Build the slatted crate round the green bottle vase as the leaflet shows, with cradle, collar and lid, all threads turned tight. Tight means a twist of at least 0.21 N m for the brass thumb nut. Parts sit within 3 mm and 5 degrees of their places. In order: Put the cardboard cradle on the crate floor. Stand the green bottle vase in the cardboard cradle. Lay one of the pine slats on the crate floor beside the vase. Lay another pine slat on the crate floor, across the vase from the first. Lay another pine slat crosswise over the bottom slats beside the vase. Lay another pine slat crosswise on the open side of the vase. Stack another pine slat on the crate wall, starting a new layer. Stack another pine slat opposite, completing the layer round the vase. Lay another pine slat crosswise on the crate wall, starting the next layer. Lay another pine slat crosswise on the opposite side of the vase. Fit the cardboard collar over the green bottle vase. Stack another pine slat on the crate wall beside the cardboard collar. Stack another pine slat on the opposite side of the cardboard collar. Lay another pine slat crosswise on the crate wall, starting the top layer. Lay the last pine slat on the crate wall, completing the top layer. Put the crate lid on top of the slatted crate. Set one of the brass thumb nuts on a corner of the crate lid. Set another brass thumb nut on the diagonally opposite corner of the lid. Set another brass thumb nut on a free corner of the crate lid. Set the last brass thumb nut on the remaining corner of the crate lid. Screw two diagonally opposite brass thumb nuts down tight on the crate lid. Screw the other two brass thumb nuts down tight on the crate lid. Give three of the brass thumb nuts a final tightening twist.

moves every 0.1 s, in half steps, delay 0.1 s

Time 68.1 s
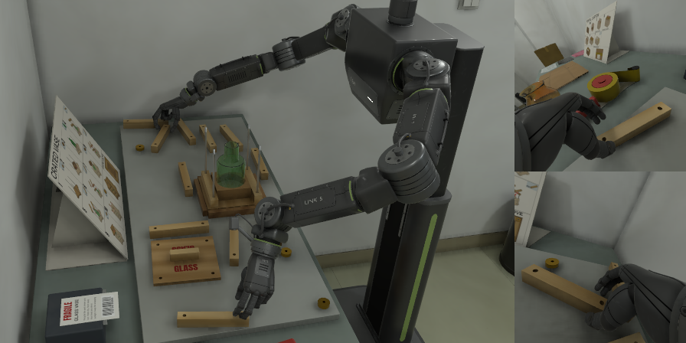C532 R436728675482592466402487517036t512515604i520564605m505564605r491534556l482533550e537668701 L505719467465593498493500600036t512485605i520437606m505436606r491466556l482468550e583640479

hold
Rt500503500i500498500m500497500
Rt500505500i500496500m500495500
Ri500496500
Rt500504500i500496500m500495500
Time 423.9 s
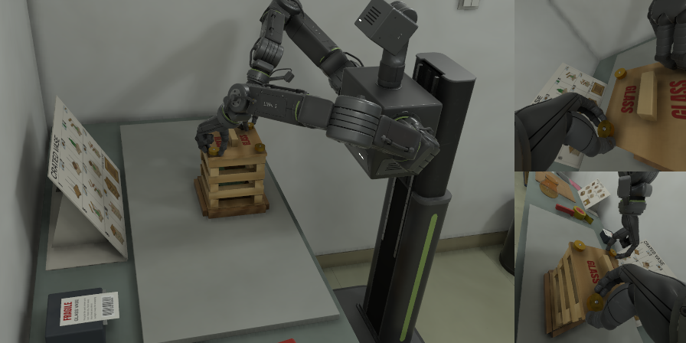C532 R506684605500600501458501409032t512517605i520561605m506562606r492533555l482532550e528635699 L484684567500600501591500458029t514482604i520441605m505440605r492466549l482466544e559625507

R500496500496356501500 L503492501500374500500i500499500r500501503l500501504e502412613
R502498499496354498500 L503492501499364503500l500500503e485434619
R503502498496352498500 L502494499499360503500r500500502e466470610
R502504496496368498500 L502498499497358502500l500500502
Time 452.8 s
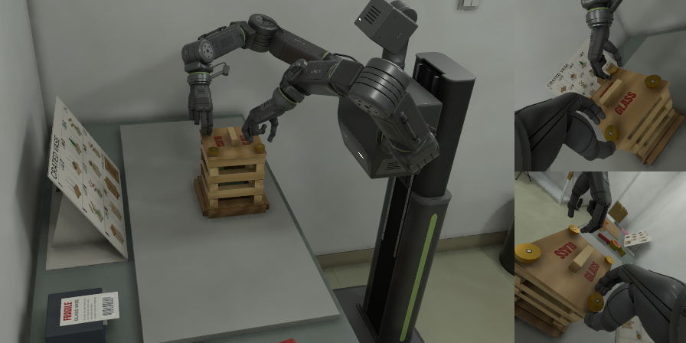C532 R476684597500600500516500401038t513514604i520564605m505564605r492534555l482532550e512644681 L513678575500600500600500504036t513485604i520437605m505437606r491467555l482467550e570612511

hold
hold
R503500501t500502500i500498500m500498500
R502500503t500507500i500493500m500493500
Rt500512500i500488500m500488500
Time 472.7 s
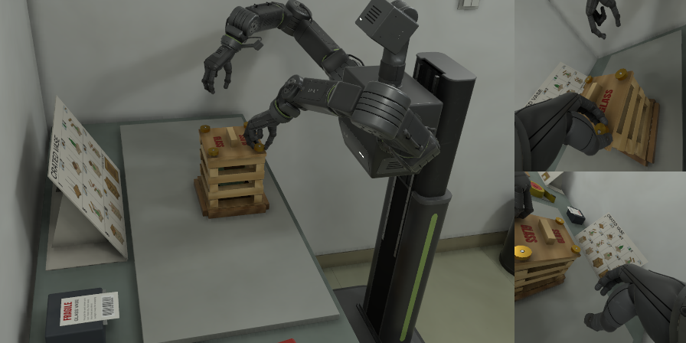C532 R482671635500600500424500435038t513514604i520565606m505564605r492534555l482533550e539641712 L514684576500600500593501462014t514474603i520450604m506443605r492464547l482465542e569620502

L501500494
hold
Lt496487496i500501500m499509497
Lt499497499i500501500m500502499
Lt500501500i500499500m500499500
Lt499502500i500499500
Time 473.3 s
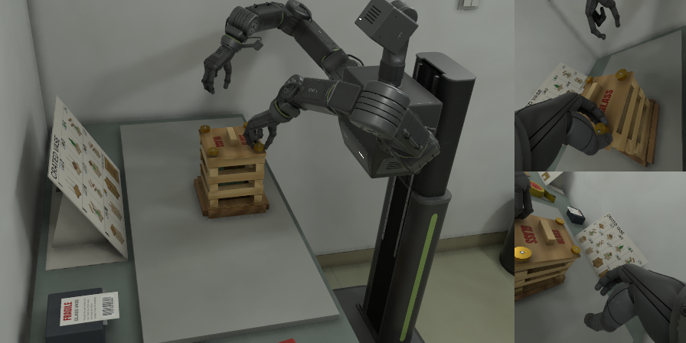C532 R482671635500600500424500435038t513514604i520565606m505564605r492534555l482533550e539641712 L514684576499600500593501462016t515474604i520449604m506442606r492464547l482465542e569620502

Lt498502500i500498500m500499500
Lt497502500i500498500m500498500
Lt497507500i500493500m500494500r500500501l500500501
Lt496508500i500490500r500503503l501503503
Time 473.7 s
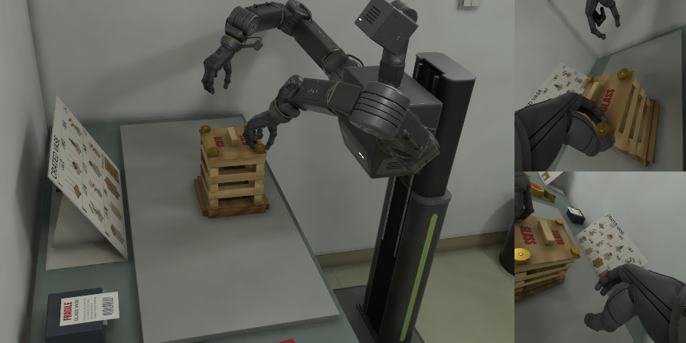C532 R482671635500600500424500435038t513514604i520565606m505564605r492534555l482533550e539641712 L514684576500600500593501462023t515479604i521445604m506440606r492464547l482465542e570620502

Li499490500m499497499r500502505l500501504
Lt499503501i499495501m499500500r500501503l501501505
L504498499500498500500i499499501r500500502l500500504
L502498496500496500500t501499500r500500502l500501503
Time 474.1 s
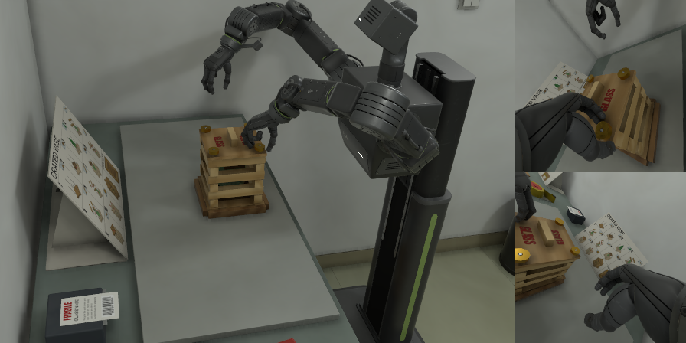C532 R482671635500600500424500435038t513514604i520565606m505564605r492534555l482533550e539641712 L514684576500600500593500462037t512486604i520435605m505436605r492466551l482467547e570620502

L499498496500490500500i500501500
L499494496500480500500r500500502
L501490497500472500500r500500502l501500501
L502482499500470500500
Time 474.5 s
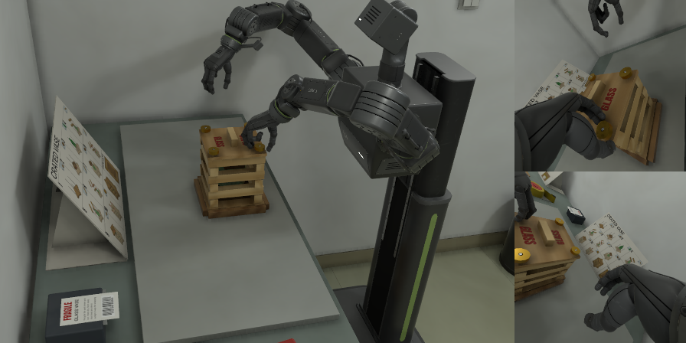C532 R482671635500600500424500435038t513514604i520565606m505564605r492534555l482533550e539641712 L513684575500600500595500468035t513485604i520436605m505436606r492466554l482467550e570619503

L503474498500474500500r500500502
L503468498500482500500r500500501
L503468498
L503476501
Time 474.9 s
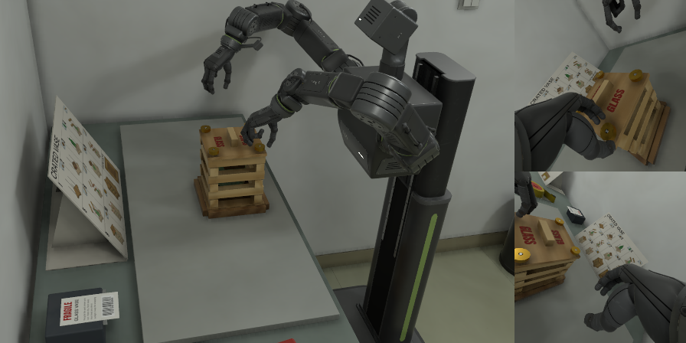C532 R482671635500600500424500435038t513514604i520565606m505564605r492534555l482533550e539641712 L514680575500600500598500481035t513484604i520436605m505436606r492467555l482467550e571616505

hold
hold
hold
L503498498
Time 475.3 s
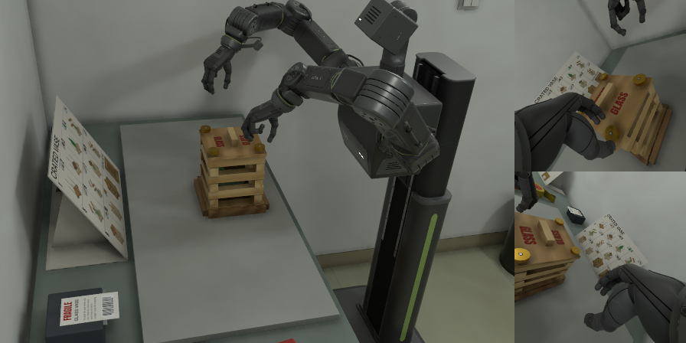C532 R482671635500600500424500435038t513514604i520565606m505564605r492534555l482533550e539641712 L513678575500600500598500482035t513484604i520436605m505436606r492467555l482467550e571616505

hold
L502498492t500502500i500499500m500499500
L500496478
L495492457t500501500
L490486429e538522452
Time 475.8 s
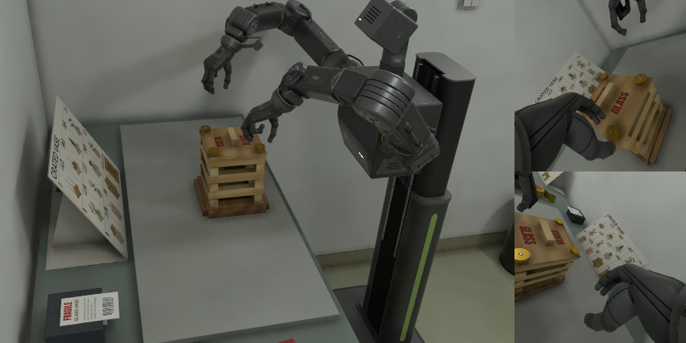C532 R482671635500600500424500435038t513514604i520565606m505564605r492534555l482533550e539641712 L513678574500600500598500482037t513486604i520436605m505436606r492467555l482467550e572617503

L487480403
L484474385
L483474376
L483474376
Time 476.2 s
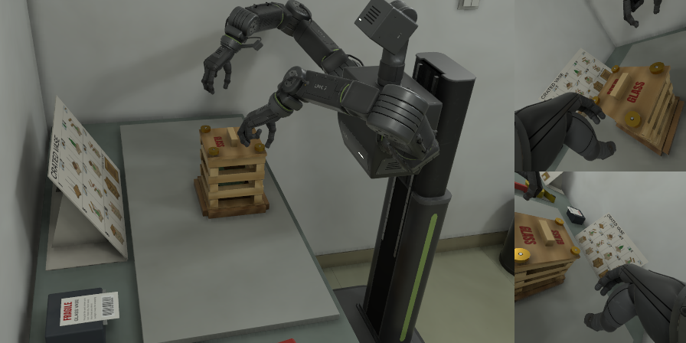C532 R482671635500600500424500435038t513514604i520565606m505564605r492534555l482533550e539641713 L511675559500600501598500482038t513486604i520435605m505436606r492467555l482467550e581623493

L483476383e551544451
L487480403
L491484426
L497490456
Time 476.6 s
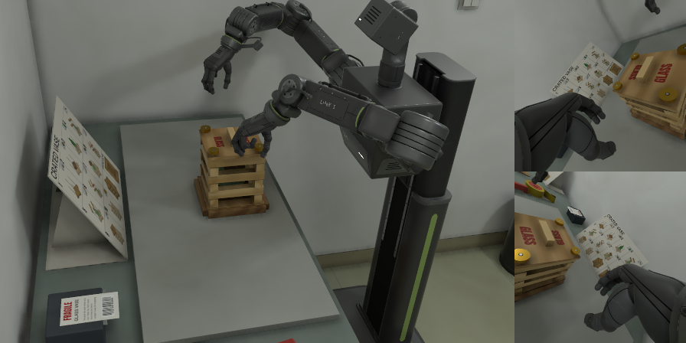C532 R482671635500600500424500435038t513514604i520565606m505564605r492534555l482533550e539641713 L508671542500600501598500482038t513486604i520435605m505436606r492467555l482467550e588629486

hold
hold
hold
hold
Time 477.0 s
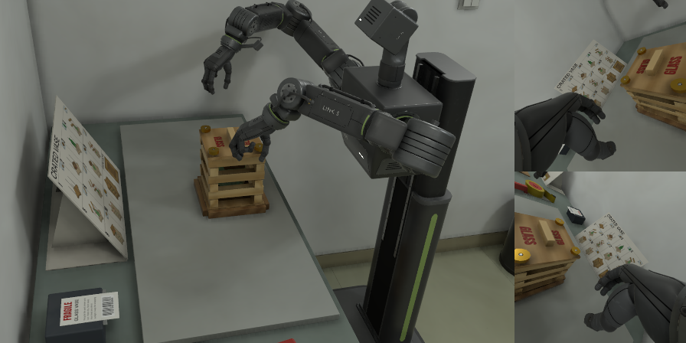C532 R482671635500600500424500435038t513514604i520565606m505564605r492534555l482533550e539641712 L508671538500600500598500482038t513486604i520435605m505436606r492467555l482467550e589630485

hold
hold
hold
hold
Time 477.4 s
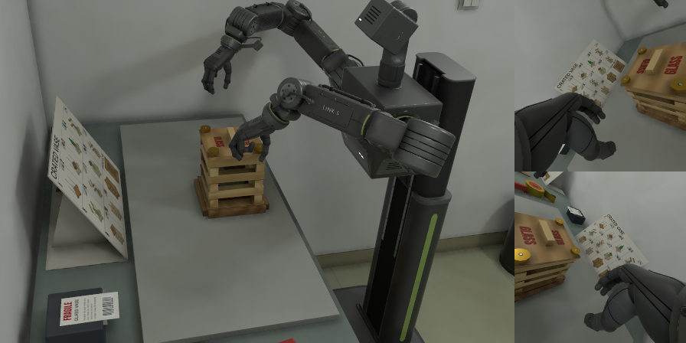C532 R482671635500600500424500435038t513514604i520565606m505564605r492534555l482533550e539641712 L508671538500600500598500482038t513486604i520435605m505436606r492467555l482467550e589630485

hold
hold
hold
hold
